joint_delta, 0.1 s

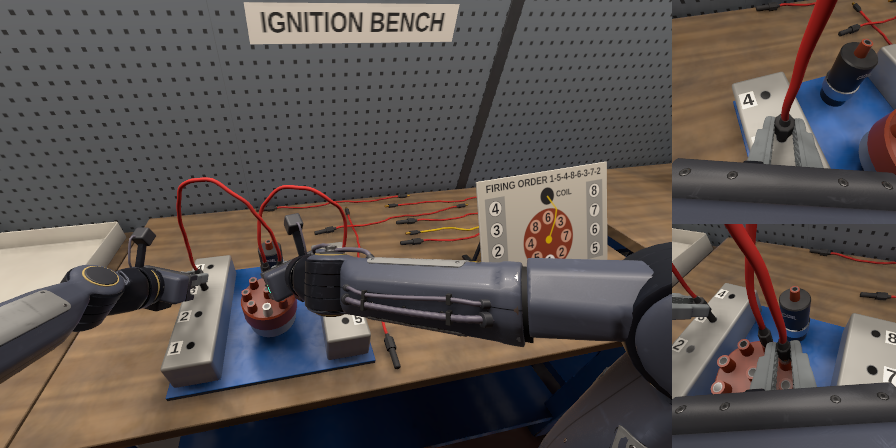R joints -33 22 18 109 -76 26 68, 451 115 1025, 67 47 -58, 58 -82 1, 14. L joints 0 -6 -17 120 26 20 -61, 467 308 982, 75 -18 -64, -23 -97 0, 19. Torso joints 405. Base. Camera 58 2 1433, 80 1 -60, 1 -100 0

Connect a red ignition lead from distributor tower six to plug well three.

R501506498501500500500487 L496507492503516497481481 B500500500
